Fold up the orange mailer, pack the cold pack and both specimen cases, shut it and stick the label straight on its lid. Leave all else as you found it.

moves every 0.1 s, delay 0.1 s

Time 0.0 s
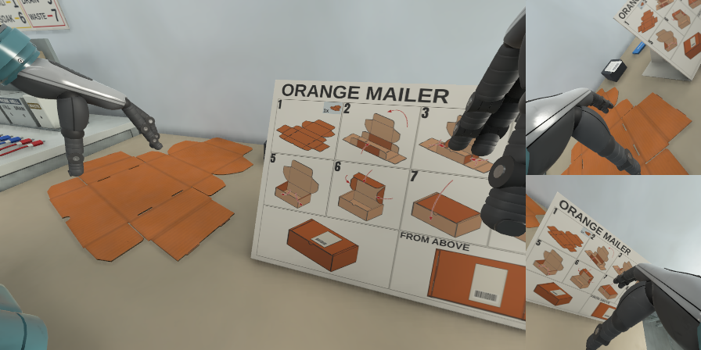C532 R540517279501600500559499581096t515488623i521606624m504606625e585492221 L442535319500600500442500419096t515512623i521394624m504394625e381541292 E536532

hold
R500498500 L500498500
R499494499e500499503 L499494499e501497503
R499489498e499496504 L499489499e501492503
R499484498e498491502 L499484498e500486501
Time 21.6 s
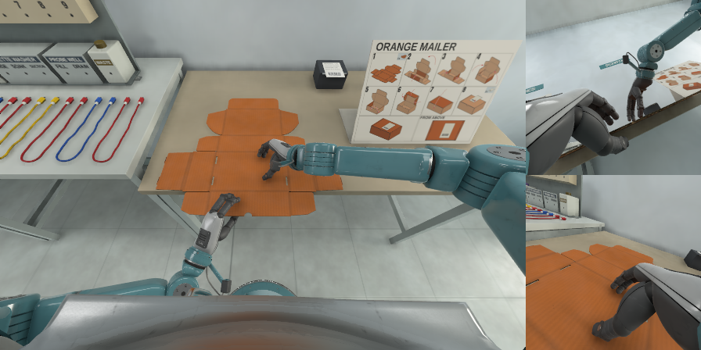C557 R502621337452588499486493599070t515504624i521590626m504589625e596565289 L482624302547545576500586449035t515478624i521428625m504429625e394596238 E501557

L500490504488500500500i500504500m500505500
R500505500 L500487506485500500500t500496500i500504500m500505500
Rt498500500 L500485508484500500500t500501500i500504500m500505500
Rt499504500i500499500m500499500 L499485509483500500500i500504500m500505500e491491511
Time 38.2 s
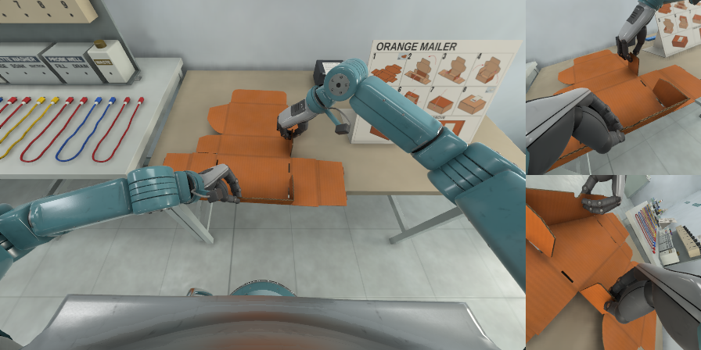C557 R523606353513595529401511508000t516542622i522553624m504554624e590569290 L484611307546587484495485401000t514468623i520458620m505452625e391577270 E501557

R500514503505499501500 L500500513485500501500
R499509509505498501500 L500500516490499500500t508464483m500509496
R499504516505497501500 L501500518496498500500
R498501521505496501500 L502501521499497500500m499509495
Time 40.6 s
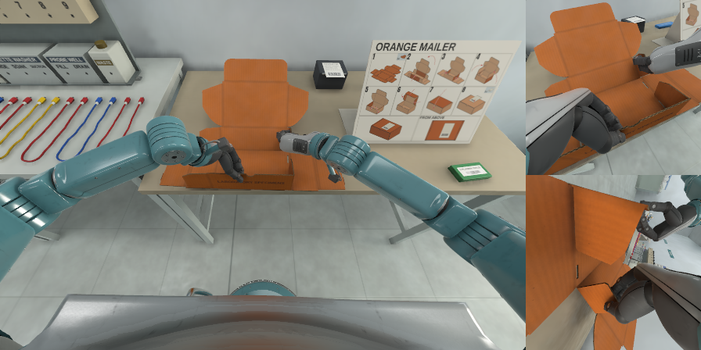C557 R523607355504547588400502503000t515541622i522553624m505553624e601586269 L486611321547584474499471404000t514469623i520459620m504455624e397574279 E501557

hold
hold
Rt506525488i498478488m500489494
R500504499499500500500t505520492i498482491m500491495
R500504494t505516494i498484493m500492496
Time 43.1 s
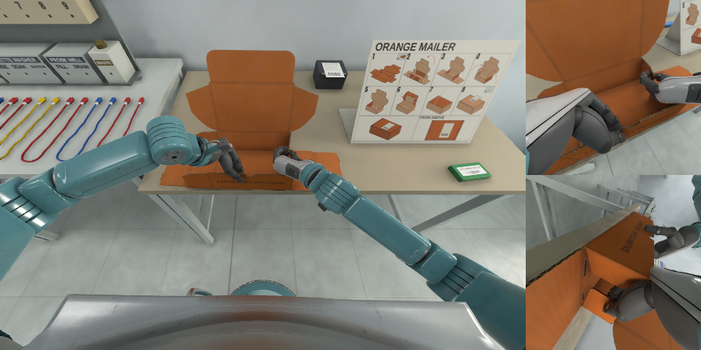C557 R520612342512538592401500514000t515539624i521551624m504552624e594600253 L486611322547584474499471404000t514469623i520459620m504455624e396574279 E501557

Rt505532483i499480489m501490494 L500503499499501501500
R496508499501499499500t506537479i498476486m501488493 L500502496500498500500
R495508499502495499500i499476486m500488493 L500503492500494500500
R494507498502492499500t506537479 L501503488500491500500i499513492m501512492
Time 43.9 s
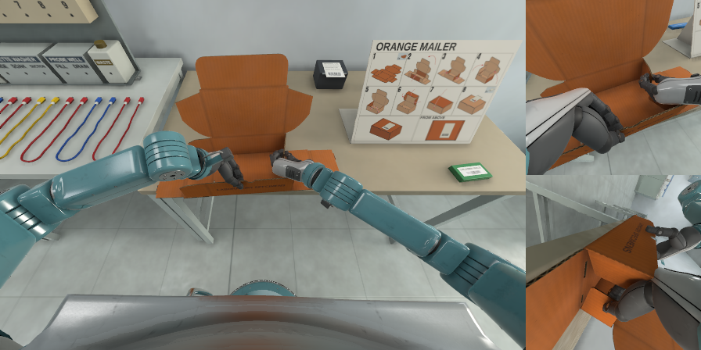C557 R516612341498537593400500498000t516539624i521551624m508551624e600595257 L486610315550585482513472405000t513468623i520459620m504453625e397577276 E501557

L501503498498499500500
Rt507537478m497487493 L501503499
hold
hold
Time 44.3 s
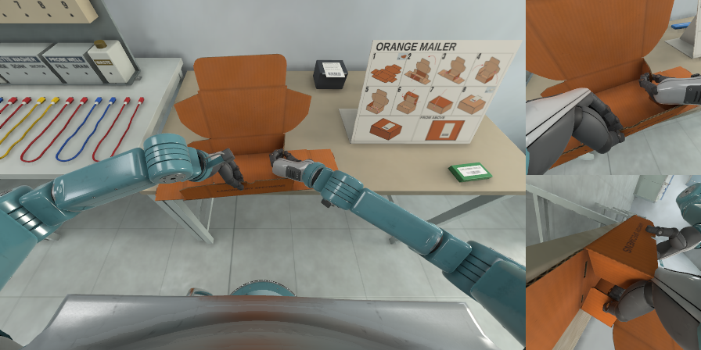C557 R516612341498537593400500498000t515540623i521551624m505551624e600595257 L486610315550585482514472405000t513468623i520458620m504453625e397577276 E501557

Rt507537479i498475486m500488494 Le507513494
L502503499e513526487
Le518531483
Rm497487492 Lt507465483i499513491m501514491e521532482
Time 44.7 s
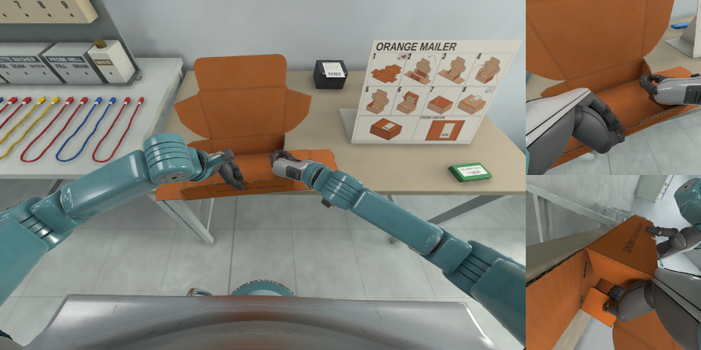C557 R516612341498537593400500497000t516539624i521551625m508551624e600595257 L486610315550585482514472405000t513468623i520458620m504453625e401586272 E501557

Le524531481
Le527530480
Rt508537479i498475485m501489493 L501503500e530528479
Le525521484
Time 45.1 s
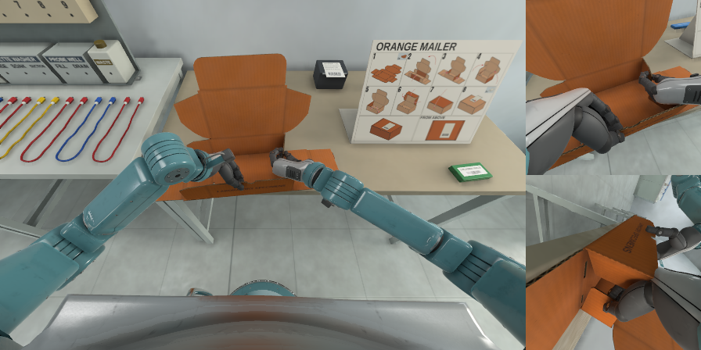C557 R516612341498537593400500497000t515539624i521551625m503551624e600595257 L486610315550584482514472405000t513468623i520459620m504453625e411598264 E501557

hold
hold
L500500501500500500500
hold
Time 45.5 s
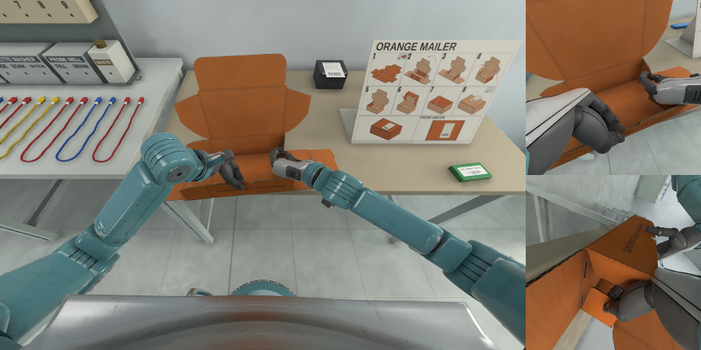C557 R516612341498537593400500497000t515539624i521551625m502551624e600595257 L486610315550585482513472405000t513468623i520458620m504453625e414600262 E501557

hold
hold
L500500501500500500500
hold
Lt508465483m501514490
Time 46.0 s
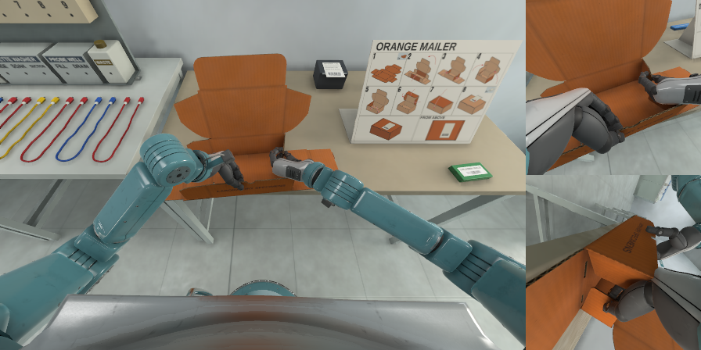C557 R516612341498537593400500497000t515539624i521551625m502551624e600595257 L486610315550585483513473405000t514468623i520458620m504453624e414600262 E501557

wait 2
R500507500502500500500 Lt504480493i499508496m500508495
R500508500504500500500t507536480i498474485m503489494 Lt500498500i500501500m500501500
R500509500505501500500 Lt500501500i500499500m501499500
R501510500505501500500 L500501500t501500500i500498500m502498500
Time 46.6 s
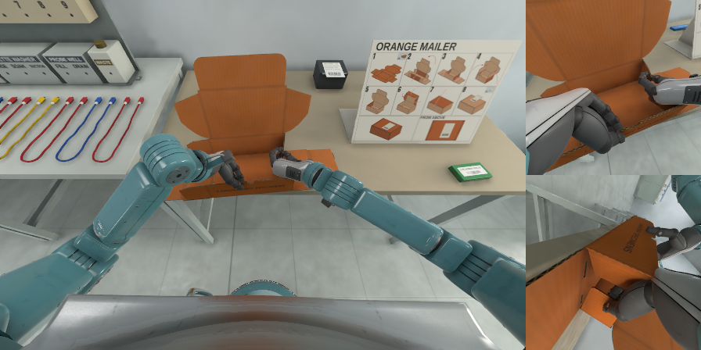C557 R516612341497536593400500497000t516539624i521551625m505551624e600595257 L486610315550585483513473405000t513470624i520458621m503453625e414600262 E501557

Rt505537478i498476486m499488493 Lt501500499i500497500m500497500
L500498501t501501499i500497500m500497500
L500483500502500498500t501506500i500487503m500488501
L498469499506500495500t502512501i501479504m500480501
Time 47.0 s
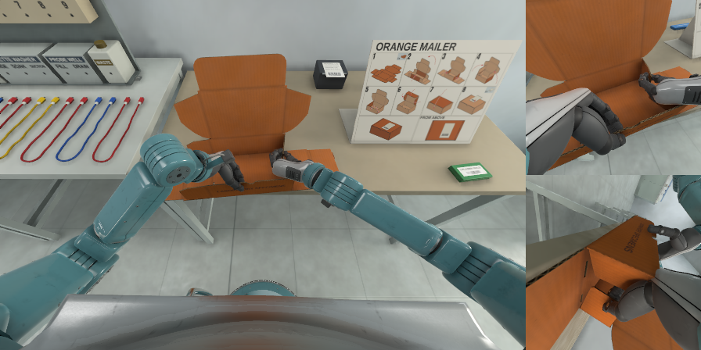C557 R516612341497535593400500497000t516540623i521551625m506551624e600595257 L486609315551585483513473405006t513473623i520454621m504449624e414600263 E501557

L487473498509501493500t502516501i501474504m500477501
L474484497509502493500t501516500i500475502m500479500
L463494496509502493500t500512500i500481501m500484500
L457500496509502493500t500505500
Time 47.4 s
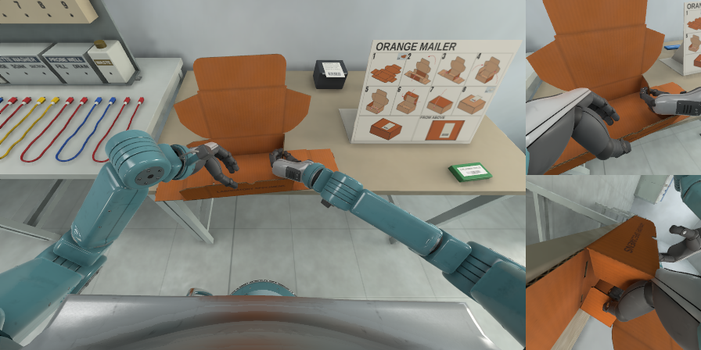C557 R516612341497536593400500497000t516540623i521551625m506551624e600595257 L479599314559581493510484402052t515490624i521424625m504422626e403598254 E501557

L455503495510501493500t500500501i500495500
L455503495510501493500t500498500
L455503495509502493500t500498500
L458506497509501493500
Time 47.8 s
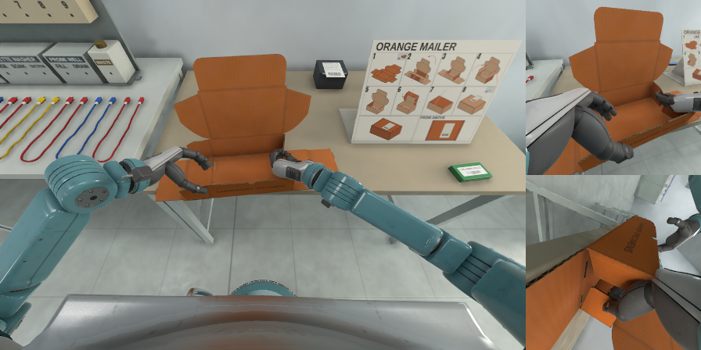C557 R516612341497536593400500497000t516540623i521551625m506551624e600595257 L460599312567575503506498400061t515492624i521416625m504416625e385588230 E501557

L474521501506500496500
L490536506
L498533514
L498521520
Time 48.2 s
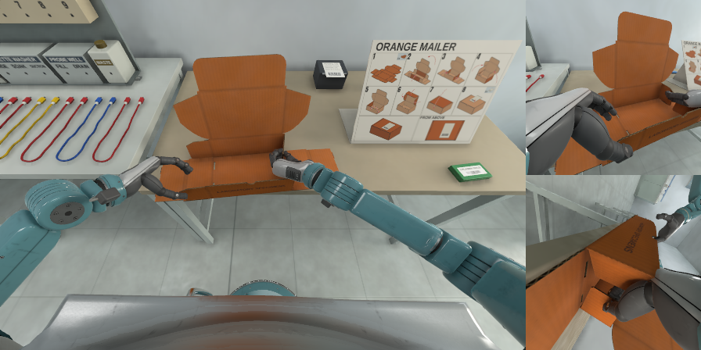C557 R516612341497536593400500497000t516540623i521551625m506551624e600595257 L450609313570571507506504400060t515491624i521416625m504416625e384586222 E501557

L498509522
L500503521500500500500
L504500522
L509500524t500498500
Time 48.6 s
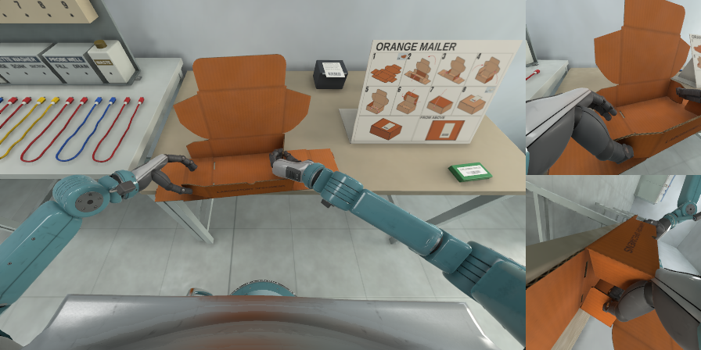C557 R516612341497536593400500497000t516540623i521551625m506551624e600595257 L450613322570571507505504400062t515493624i521416625m504416625e386589231 E501557

L517500525t500497500
L524500522
L529500514t500496500
L532500505
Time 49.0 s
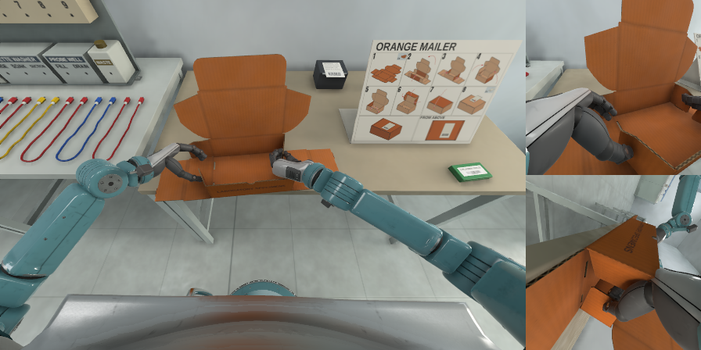C557 R516612341497536593400500497000t516540623i521551625m506551624e600595257 L458612331570571507505504400061t515492624i521416625m504416625e394595241 E501557

L530500497t501497500
L525500492
L515501492
Lt501500501
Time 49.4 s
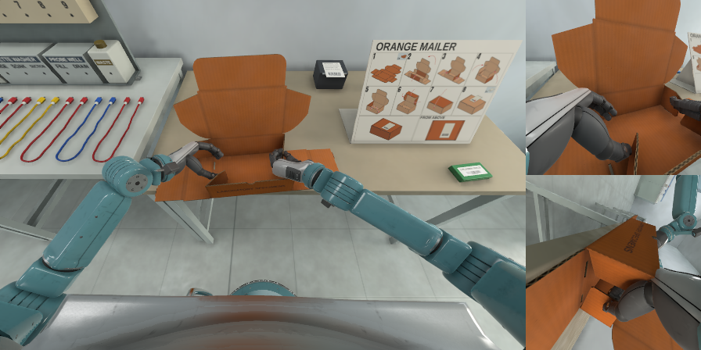C557 R516612341497536593400500497000t516540623i521551625m506551624e600595257 L470612329570571507505505400058t514489624i521416625m504416625e401600241 E501557

L490501504
L475501509500499499500t501501501
L466499504500497494500t501502500
L462498494500496490500t501502500
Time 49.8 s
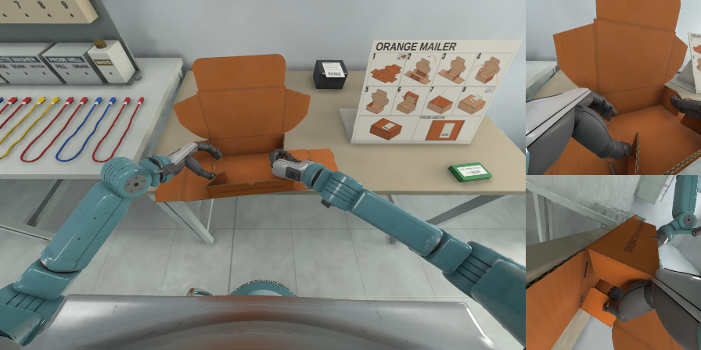C557 R516612341497536593400500497000t516540623i521551625m506551624e600595257 L464612331571570508507504400058t515489625i521416625m504416625e395596239 E501557

L461498491500495488500t500502499
L461498493500495489500e480483475
L461499499e482482485
L463500504500499498500
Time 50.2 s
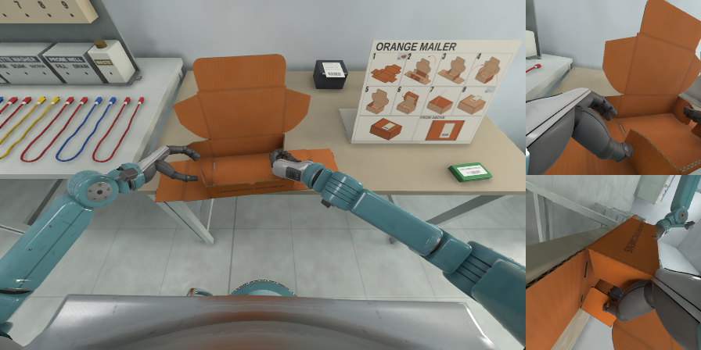C557 R516612341497536593400500497000t516540623i521551625m506551624e600595257 L447611328581558513514503401060t515491624i521416625m504416625e386589229 E501557

L476500504
hold
hold
hold
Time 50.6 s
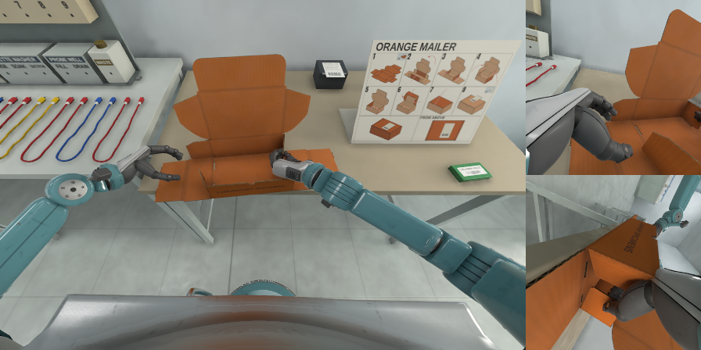C557 R516612341497536593400500497000t516540623i521551625m506551624e600595257 L439611329581557513514503401060t515491624i521416625m504416625e383586229 E501557

L500500501
L499500503
L494501511
L490503520500499500500
L494504527
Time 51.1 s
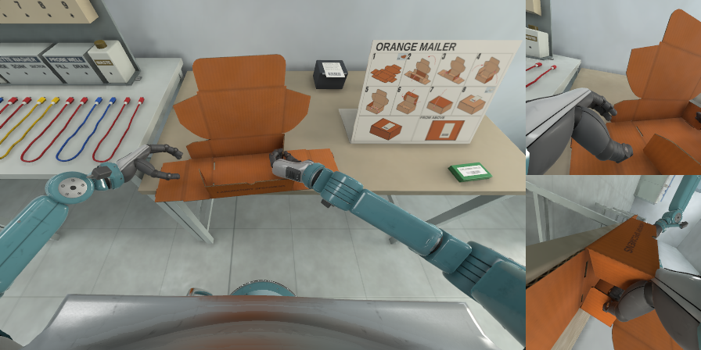C557 R516612341497536593400500497000t516540623i521551625m506551624e600595257 L437611332581557513514503401060t515491624i521416625m504416625e384586232 E501557

L503505529
L518506521
L528506509
L525504498
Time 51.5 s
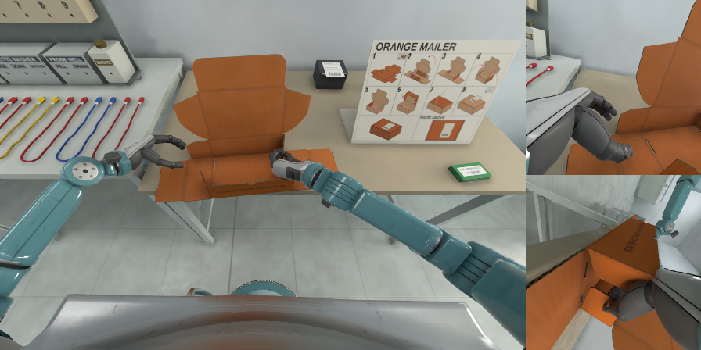C557 R516612341497536593400500497000t516540623i521551625m506551624e600595257 L442613341581557514515503401060t515491624i521416625m504416625e389591241 E501557

L515502491
L506501485500499500500
L502501481501498500500
L505501477502497500500
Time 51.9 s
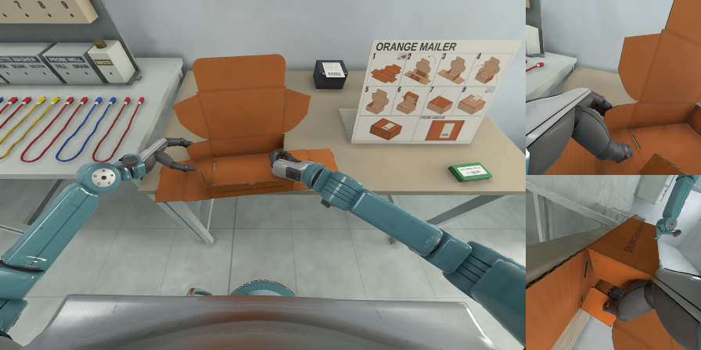C557 R516612341497536593400500497000t516540623i521551625m506551624e600595257 L447613337581557515516503401061t515491624i521415625m504416625e389592235 E501557

L512501475502497500500
R501510502 L520502477502497500500
L527502481502497501500i500503500
L532501489502497501500
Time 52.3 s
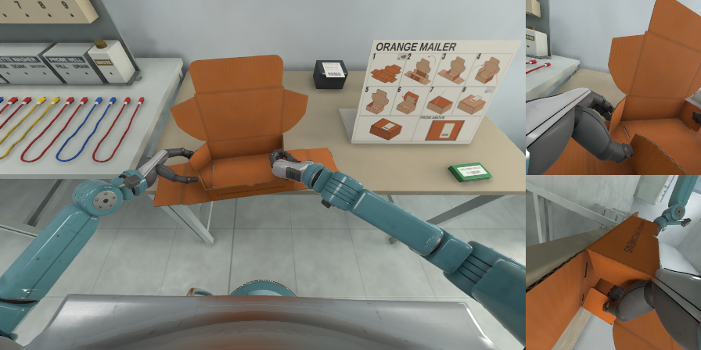C557 R516612341497536593400500496000t516540623i521551625m506551624e601595257 L453614327579557521521507403061t515491624i521414625m504416625e395597224 E501557

L533500497501498500500i501504500
L522500501
hold
hold
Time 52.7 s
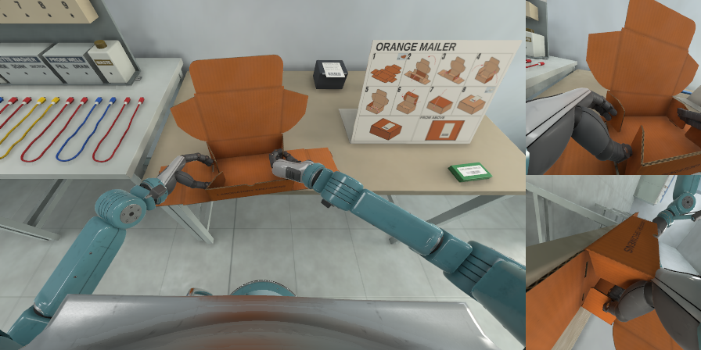C557 R516612341497536593400500496000t516540623i521551625m506551624e600595257 L463614325579557524524508403059t515490624i521417625m504416625e404603224 E501557

Lt501500501
L501501501i500500501
hold
Lt501501500i500499500
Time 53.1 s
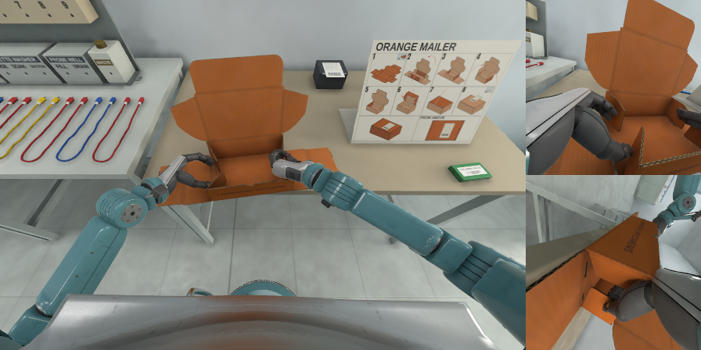C557 R516612341497536593400500496000t516540623i521551625m506551624e600595257 L464614325579557524523508403059t515490625i522417626m504416625e404603224 E501557

hold
L503501502t501508500i499492500m500494500
L507501503499501501500t501515499i499484499m500488500
L510501505t501522498i499477498m500484500
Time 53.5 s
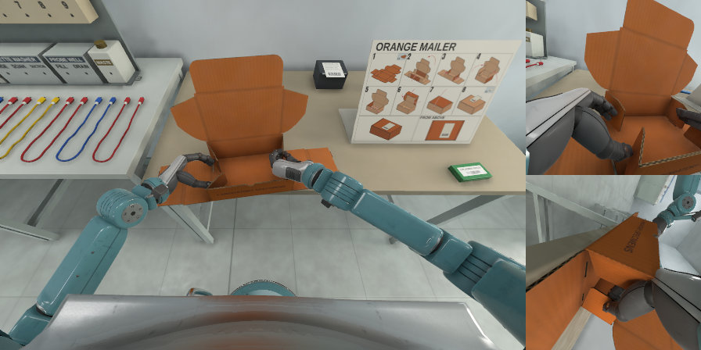C557 R516612341497536593400500496000t516540623i521551625m506551624e600595257 L464614325579557524523508403066t515493625i521413626m504412626e405603225 E501557

L511500506499501501500t501524495i500479497m500485500
L511500505499501501500t501520493i500485495
L510500506499502502500i501490495
L511501505t502508496i501495497
